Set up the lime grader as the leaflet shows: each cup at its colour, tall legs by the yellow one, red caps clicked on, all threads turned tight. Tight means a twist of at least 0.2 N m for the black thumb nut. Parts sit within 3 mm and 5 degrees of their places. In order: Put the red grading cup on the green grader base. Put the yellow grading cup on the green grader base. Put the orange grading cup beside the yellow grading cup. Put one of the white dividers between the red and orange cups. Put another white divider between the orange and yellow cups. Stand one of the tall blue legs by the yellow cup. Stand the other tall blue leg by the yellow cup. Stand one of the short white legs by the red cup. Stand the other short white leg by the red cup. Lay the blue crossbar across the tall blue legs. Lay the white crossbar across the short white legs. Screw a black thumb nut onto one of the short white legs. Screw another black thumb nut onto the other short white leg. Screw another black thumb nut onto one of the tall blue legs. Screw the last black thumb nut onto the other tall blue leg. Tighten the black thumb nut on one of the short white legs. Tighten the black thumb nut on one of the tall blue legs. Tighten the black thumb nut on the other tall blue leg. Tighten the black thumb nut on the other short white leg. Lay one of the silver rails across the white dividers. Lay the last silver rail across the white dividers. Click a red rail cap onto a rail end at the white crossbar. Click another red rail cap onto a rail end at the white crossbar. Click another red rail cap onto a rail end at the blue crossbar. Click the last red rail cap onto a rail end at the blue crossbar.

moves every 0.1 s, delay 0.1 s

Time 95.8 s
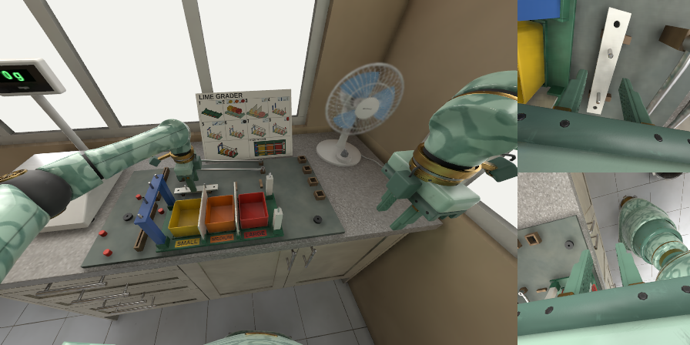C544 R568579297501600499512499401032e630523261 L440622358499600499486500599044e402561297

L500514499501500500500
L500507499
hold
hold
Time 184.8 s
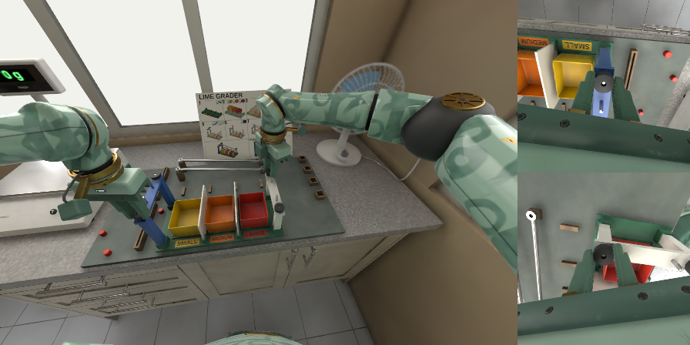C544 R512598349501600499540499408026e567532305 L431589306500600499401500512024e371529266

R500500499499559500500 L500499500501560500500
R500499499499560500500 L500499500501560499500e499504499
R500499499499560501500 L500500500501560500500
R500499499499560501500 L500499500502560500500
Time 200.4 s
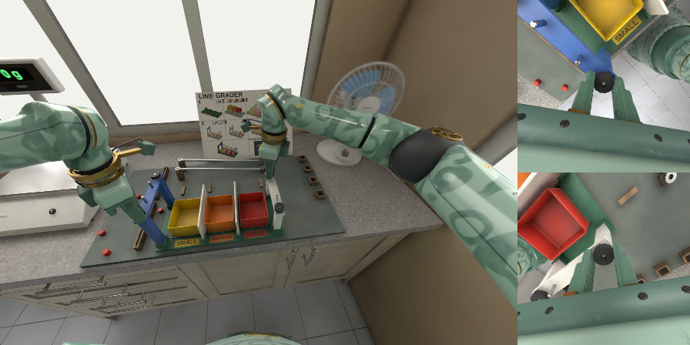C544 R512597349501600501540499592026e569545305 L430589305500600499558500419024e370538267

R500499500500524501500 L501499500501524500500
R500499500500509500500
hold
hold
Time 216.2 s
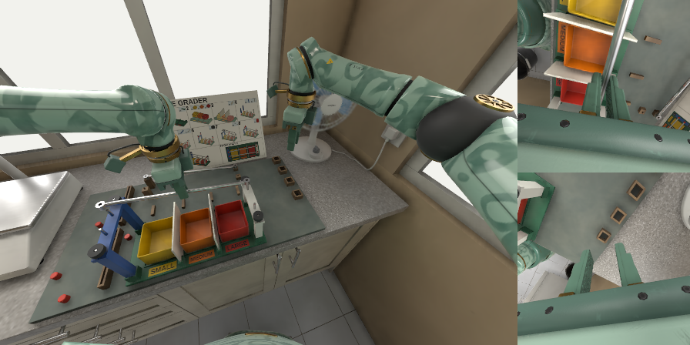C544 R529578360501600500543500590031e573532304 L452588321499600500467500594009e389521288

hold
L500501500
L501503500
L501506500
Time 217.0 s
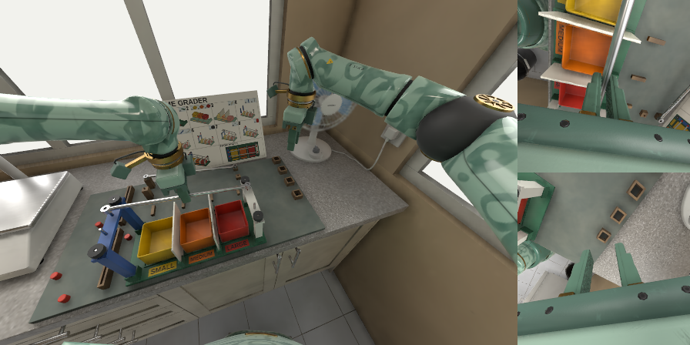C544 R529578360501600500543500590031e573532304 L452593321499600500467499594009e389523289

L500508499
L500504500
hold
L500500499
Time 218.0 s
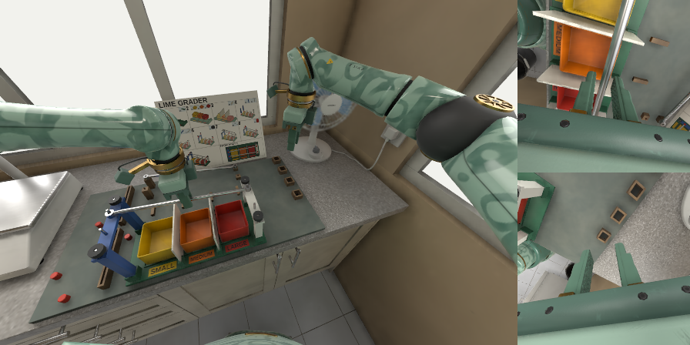C544 R529578360501600500543500590031e573532304 L452596321500600500467500594022e389526290

hold
L500495499
L500487499
L499481503500500501506
L497479509
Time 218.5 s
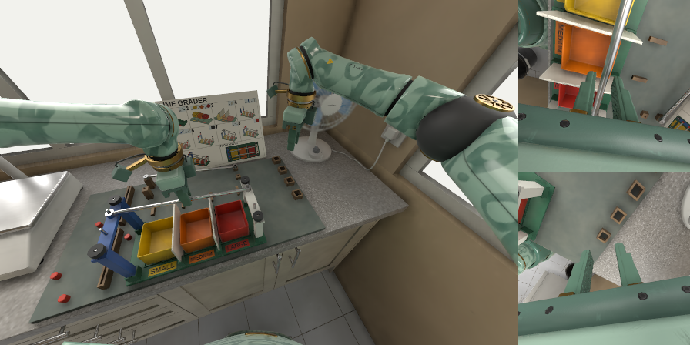C544 R529578360501600500543500590031e573532304 L452593321500600500467500594026e389525289

L494488520
L490502533500501500500
L486514544
L483519550
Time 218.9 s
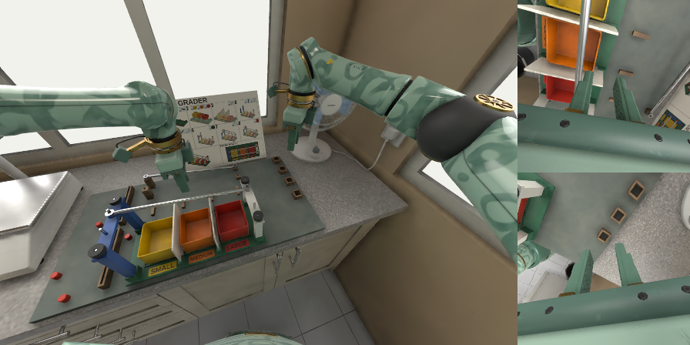C544 R529578360501600500543500590031e573532304 L449590332500600500468500595028e390523290

L483521553501501500500
L483522554e520518518
L482522555e524517518
L482521555501501500500
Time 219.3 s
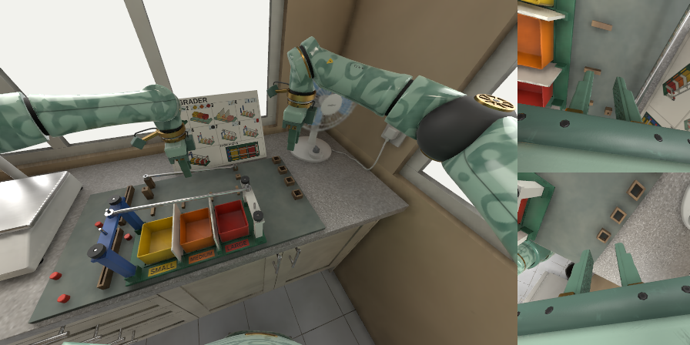C544 R529578360501600500543500590031e573532304 L442598354500600499469501595028e397530297

L483522551
L485523544
L489522532
L495519516
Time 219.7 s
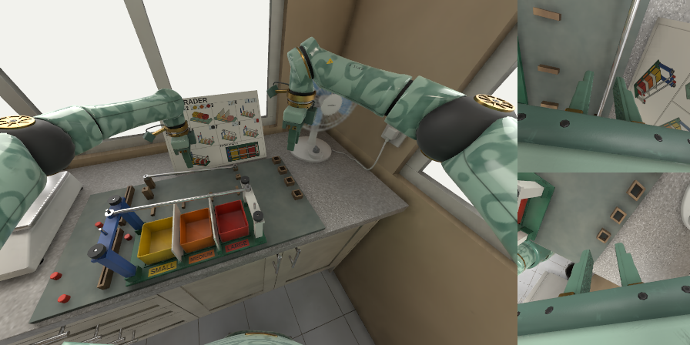C544 R529578360501600500543500590031e573532304 L435608374500600498470502595028e412540305

L498514505
L499506501
hold
hold
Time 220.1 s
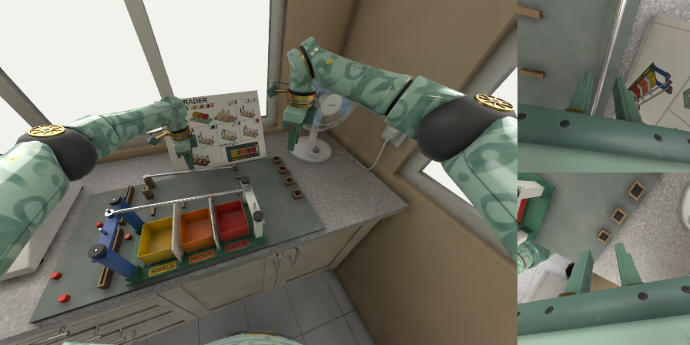C544 R529578360501600500543500590031e573532304 L434613376500600499470500595028e418545307

hold
L500505500
L500511500500500501500
L500517500
L500520499
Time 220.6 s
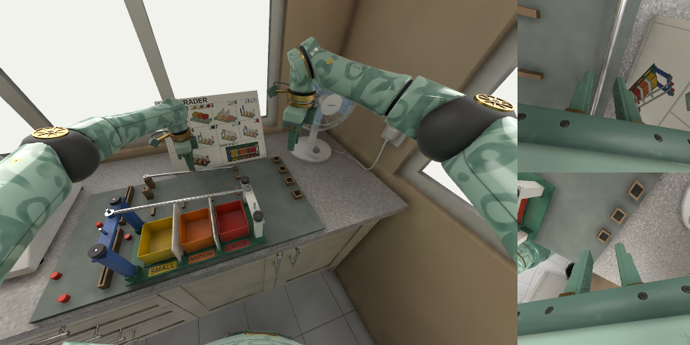C544 R529578360501600500543500590031e573532304 L434615377499600500470500595028e419546308

L500517499
L500511500
L500505500
hold
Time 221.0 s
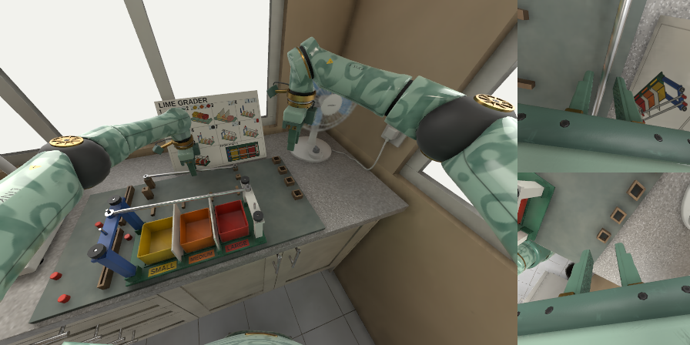C544 R529578360501600500543500590031e573532304 L434622377499600500470500595028e421551308

L500500499
hold
L500499499500500500472
hold
hold
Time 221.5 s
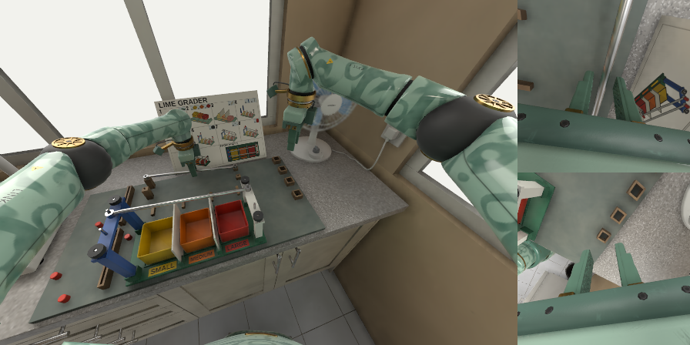C544 R529578360501600500543500590031e573532304 L434623376498600500470500595023e421551308

hold
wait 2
L500494500
L500486500
L500472499
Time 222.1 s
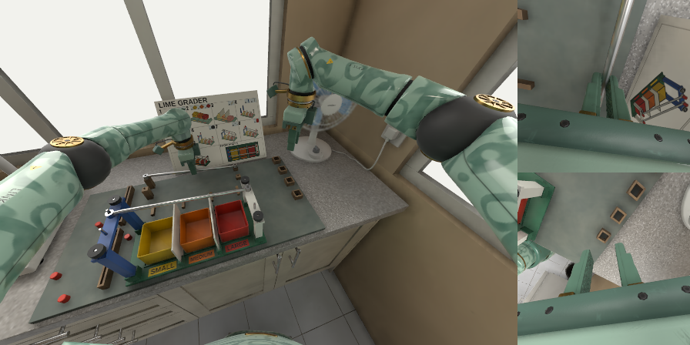C544 R529578360501600500543500590031e573532304 L434621376498600500470500595009e420551307

L500460499e490475499
L500446499e492468499
L501438498e494466498
L504441490500501500500
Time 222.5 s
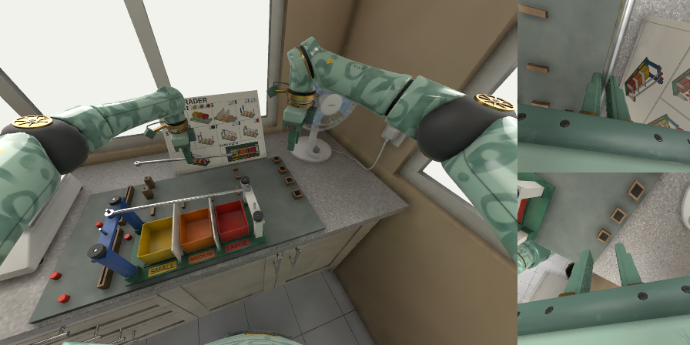C544 R529578360501600500543500590031e573532304 L434603376499600500470499595009e416541307

L507452479
L511469462
L516485446
L519495437499501500500
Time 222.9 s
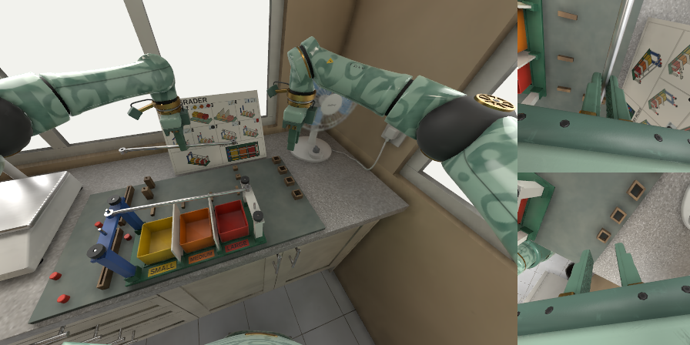C544 R529578360501600500543500590031e573532304 L438586365498600501470498595009e407528302

L520498435
L521500434498501500500e478488481
L521500434e484488484
L521500434498501500500e487489486
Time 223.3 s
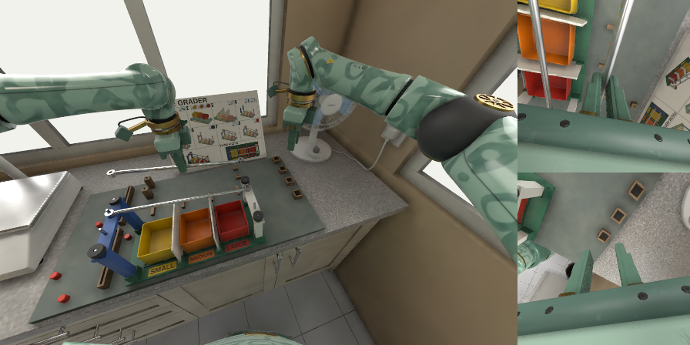C544 R529578360501600500543500590031e573532304 L447585339498600502471498596009e393524293

L520500435
L518500441
L515501449
L511505466499501500500
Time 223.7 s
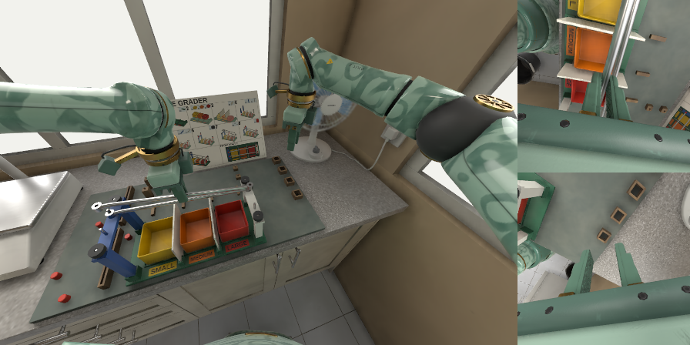C544 R529578360501600500543500590031e573532304 L455586314498600501472498596009e389519288

L506508482
L502507493
hold
L500500499
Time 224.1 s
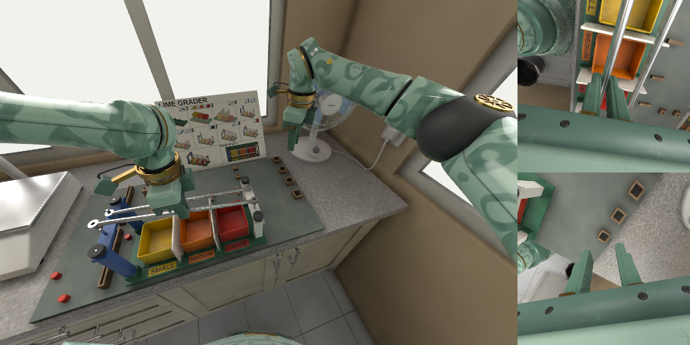C544 R529578360501600500543500590031e573532304 L457588307498600501473499596009e389519288

hold
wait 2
L501500499
L501502499499500500500
L501506499
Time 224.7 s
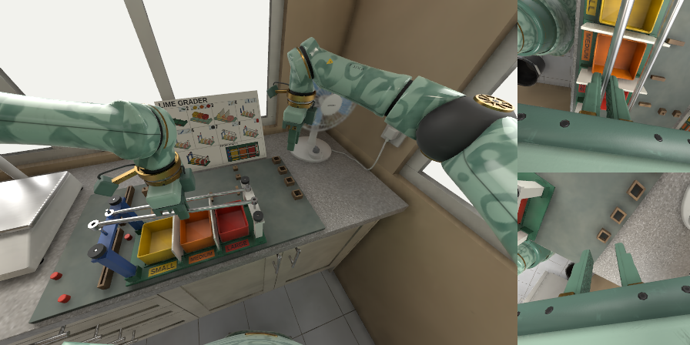C544 R529578360501600500543500590031e573532304 L457588307498600501473499596009e389519288

L501509500
L500510500
L500510499
L500510499
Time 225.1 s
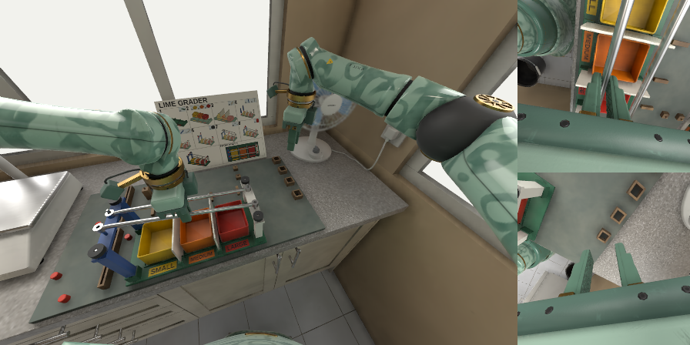C544 R529578360501600500543500590031e573532304 L457592307498600500473500596009e390522289

L500509499
L500505500
hold
hold
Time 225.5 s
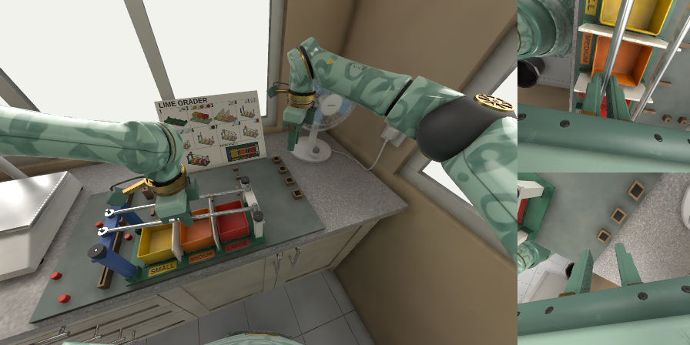C544 R529578360501600500543500590031e573532304 L457596307499600500473500596009e390524290

hold
L500500499500500500513
hold
hold
hold
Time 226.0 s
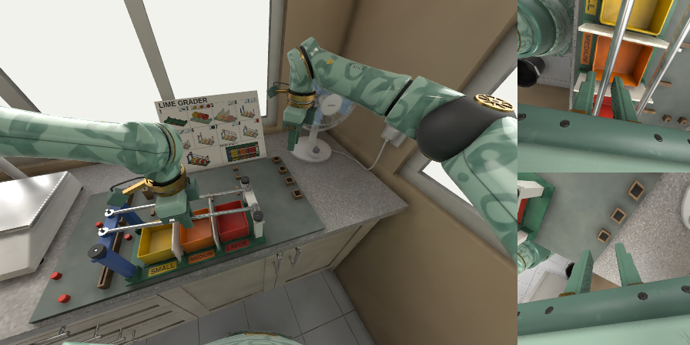C544 R529578360501600500543500590031e573532304 L457596307499600500473500596022e390524290

L500495500
L500486500
L500475499
L500465499
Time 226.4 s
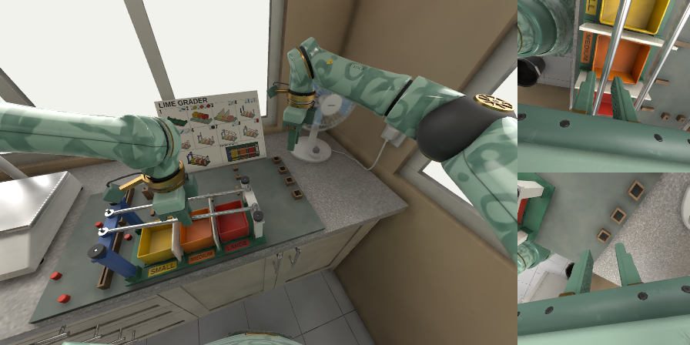C544 R529578360501600500543500590031e573532304 L457592307499600500473500596022e390522289

L501464500
L501473500
L500484499
hold
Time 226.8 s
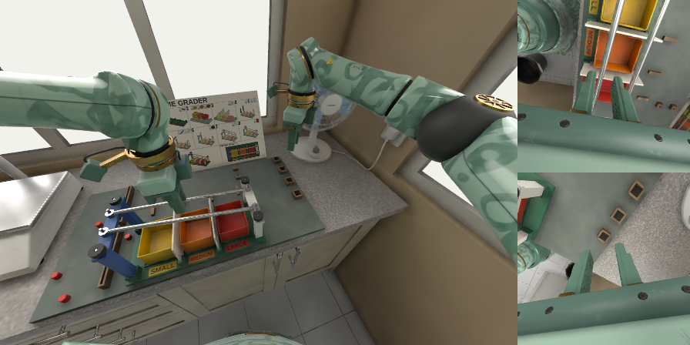C544 R529578360501600500543500590031e573532304 L457579307499600500473500596022e389515286

L500498500
hold
hold
L500500499 B497499504
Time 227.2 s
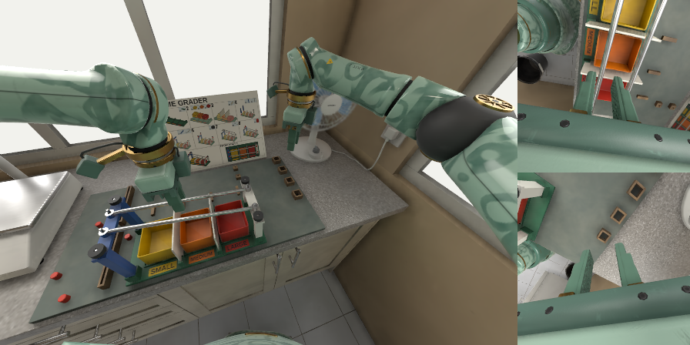C544 R529578360501600500543500590031e573532304 L457578307499600500473500596022e390514286

B490495517
B483492530
B481491532
B487494521
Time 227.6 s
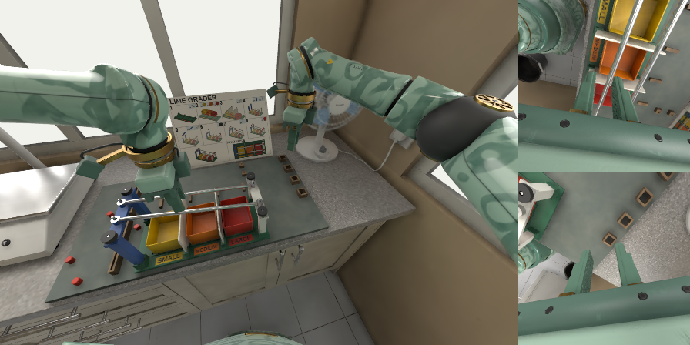C544 R529579360501600500543500590031e573532304 L457578307499600500473500596022e390514288

hold
hold
hold
hold
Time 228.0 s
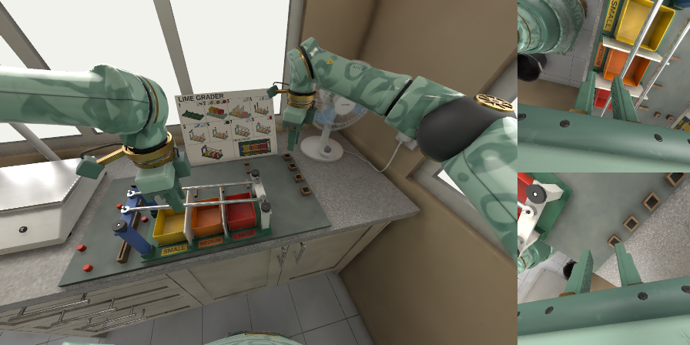C544 R529579360501600499543500590031e573532303 L457578306499600500473500596022e389514285

hold
hold
hold
hold
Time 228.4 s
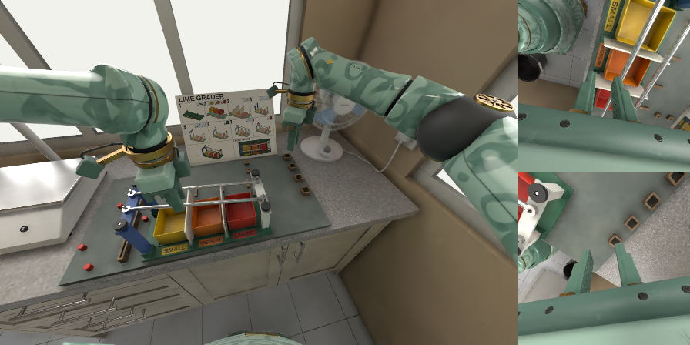C544 R529578360501600500543500590031e573532304 L457578307499600500473500596022e389514286

hold
R501499497 L499499499500499500505
R504499490500499500500 L491499503500493500500
R509500480500497500500 L481499508500484500500
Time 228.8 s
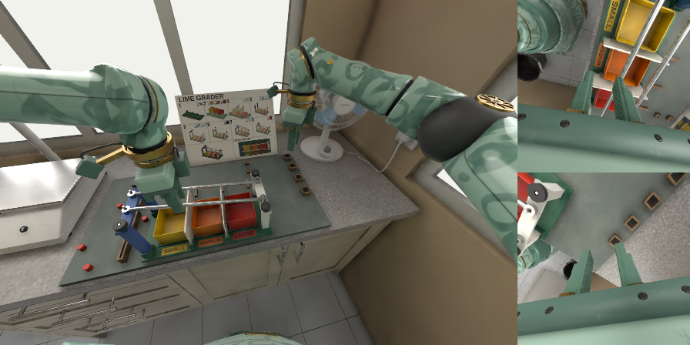C544 R529578359501600500543500590031e573532304 L457578307499600500471500596027e389514286

R517500463500495500500 L466499514501472500500
R523499449500494500500 L453498518501461500500
R527499441499493500500 L445497521500454501500
R528499438499492500500 L440497524500450501500
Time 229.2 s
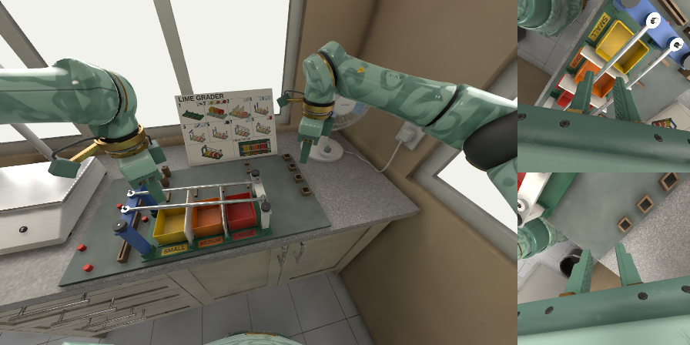C544 R536578343501600501537499593031e589534300 L441578313500600500432500573027e381516278

R529500437499492500500 L438498526500449501500
R528500438499492500500 L438498525501449501500
R527500440498493499500 L439497525501449501500e489512485
R525500445498493499500 L438497525500449501500
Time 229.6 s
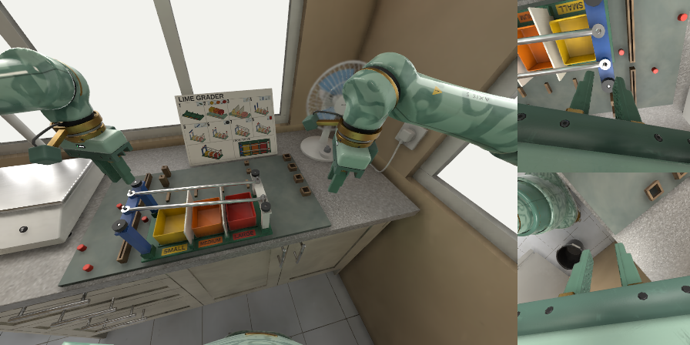C544 R548578317501600502526498597031e610536288 L415577324500600500400500508027e373520267

R519500459498495499500 L438498526500449501500
R512500474499497500500 L439498526501449501500e499505501
R505500487 L444504524501453501500e500508504
L451513520500460501500e502510509
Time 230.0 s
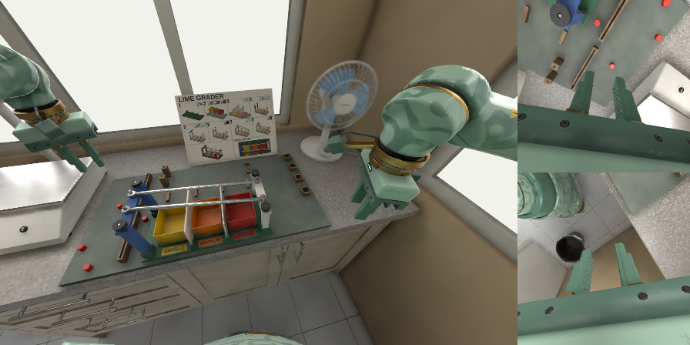C544 R554578302501600501520499598031e620537278 L389577334500600499421500438027e371523265

L467531513500473501500e501513508
L482548507501485501500e499517505
L493560503e499518505
L498565501
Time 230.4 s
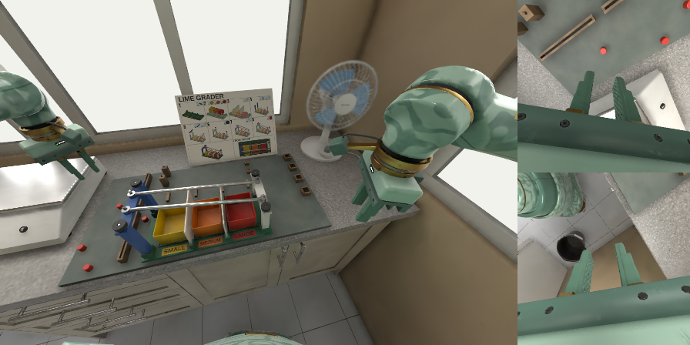C544 R554578301501600500520499598031e621537277 L377592339500600499447499415027e371529267

L501563500501500500500
L502558500
L502544500
L501528500
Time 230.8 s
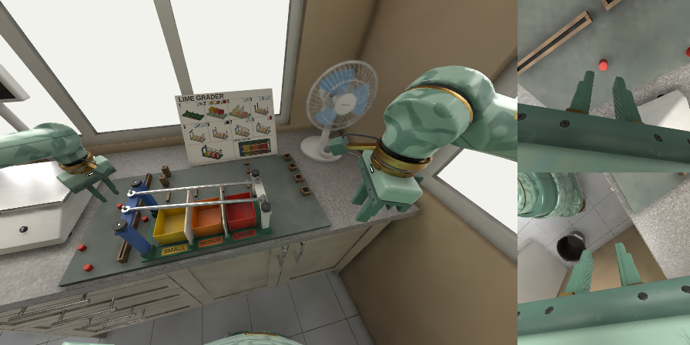C544 R554578301501600500520499598031e621537278 L376617339499600498447498415027e372537271

L501512500
hold
L501500500
hold
L500501499
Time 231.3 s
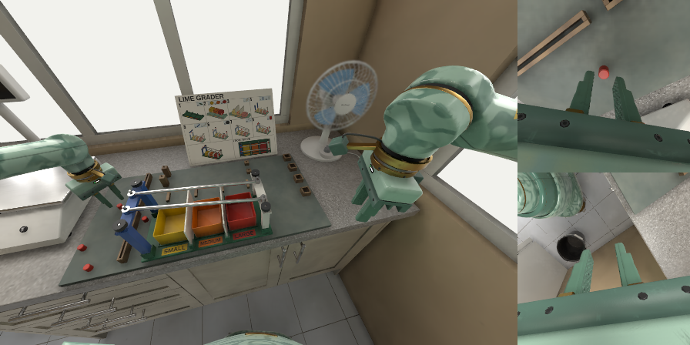C544 R554578301501600500520499598031e621537278 L376622339499600499447499415027e373539273

L500504499
L500508499
L501512500
L501514500
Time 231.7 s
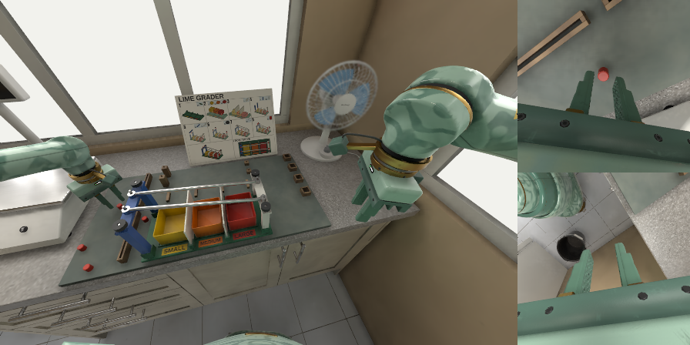C544 R554578301501600500520499598031e621537278 L376624339499600499447499415027e373540273

L500513499
L500508500
hold
L500500500
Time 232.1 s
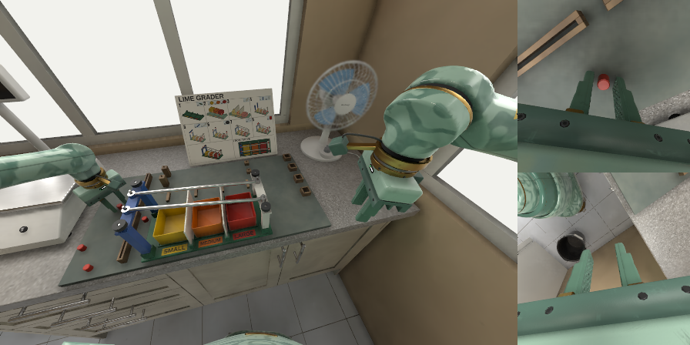C544 R554578301501600500520499598031e621537278 L377629339499600499447499415027e374542274

L500500499501500500473
hold
L500499500500500500500
L500499500
